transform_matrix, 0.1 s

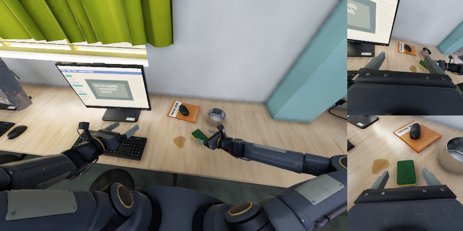R 486 -123 75, 59 55 -59, 68 -73 0, 93. L 353 258 290, 89 -35 -30, -26 -92 30, 110. Camera 48 9 754, 64 8 -76, 12 -99 0
right matrix: 0.434 0.682 0.589 0.486 0.401 -0.731 0.552 -0.123 0.807 -0.003 -0.590 0.075; gripper: 0.093
left matrix: 0.382 -0.261 0.887 0.353 0.187 -0.918 -0.350 0.258 0.905 0.299 -0.302 0.290; gripper: 0.110

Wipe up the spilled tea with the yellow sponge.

right matrix: 0.432 0.682 0.590 0.502 0.401 -0.731 0.552 -0.108 0.808 -0.002 -0.590 0.049; gripper: 0.086
left matrix: 0.381 -0.261 0.887 0.353 0.187 -0.918 -0.351 0.258 0.906 0.299 -0.300 0.291
